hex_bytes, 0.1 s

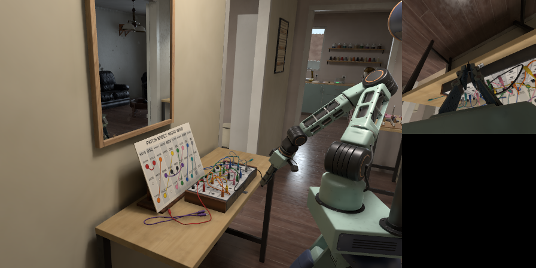R 324 572 1230, -33 89 31, -69 0 -73, 11. Base. Camera 1450, 1 28 96, 100 -3 0

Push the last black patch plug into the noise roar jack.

75D86476386C82E8CBFFF800800800
